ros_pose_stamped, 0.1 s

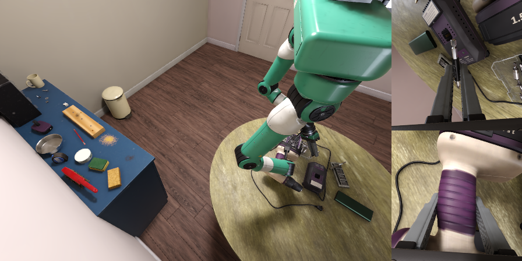R 104 -19 87, 10 61 -78, 99 -13 3, 51. L 269 54 146, 55 -29 -79, -53 61 -59, 9. Base. Camera -174 -642 1017, -21 59 -78, 95 32 -2
right_pose: {position: {x: 0.1041, y: -0.0195, z: 0.0875}, orientation: {x: -0.705, y: -0.629, z: -0.257, w: 0.204}}
right_gripper: {position: 0.0513}
left_pose: {position: {x: 0.2695, y: 0.0536, z: 0.1458}, orientation: {x: -0.362, y: 0.873, z: -0.250, w: 0.209}}
left_gripper: {position: 0.0095}
base: {forward: 0.0000, left: 0.0000, turn_left: 0.000}

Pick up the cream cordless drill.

right_pose: {position: {x: 0.1206, y: -0.0460, z: 0.1015}, orientation: {x: -0.668, y: -0.658, z: -0.299, w: 0.179}}
right_gripper: {position: 0.0414}
left_pose: {position: {x: 0.2932, y: 0.0089, z: 0.1381}, orientation: {x: -0.272, y: 0.905, z: -0.264, w: 0.193}}
left_gripper: {position: 0.0003}
base: {forward: 0.0001, left: 0.0001, turn_left: 0.000}
